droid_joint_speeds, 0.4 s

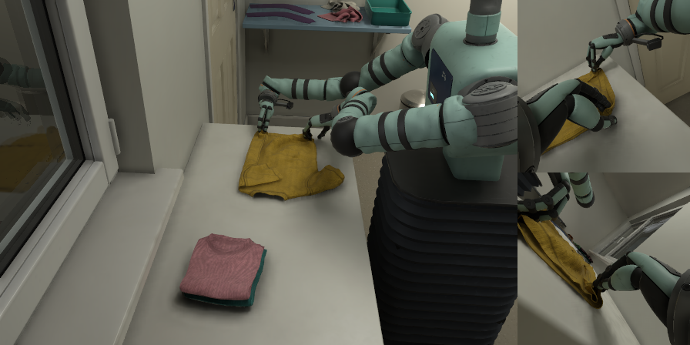R joints 40 30 5 47 145 -116 -62, 537 -245 829, 13 70 -70, 2 71 71, 0, tips 11 40 104, 18 37 104, 2 40 106. L joints 77 -8 -87 81 50 -103 155, 371 -237 820, 11 -33 -94, -99 -9 -9, 18, tips 13 -24 104, 18 -54 105, 4 -56 105. Torso joints 231. Base. Camera 451 1002 1542, 7 -81 -58, -100 -9 1

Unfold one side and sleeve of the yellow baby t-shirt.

[0.00, 0.00, 0.00, 0.00, 0.00, 0.00, 0.00, 1.00, 0.000, 0.000, 0.000, 0.000, 0.000, 0.000, 0.000, 0.000, 0.000, 0.07, 0.00, 0.04, 0.04, 0.11, -0.11, 0.02, 0.78, 0.000, 0.000, 0.000, 0.000, 0.000, 0.000, 0.000, 0.003, -0.001, 0.000, 0.000, 0.000, 0.000]
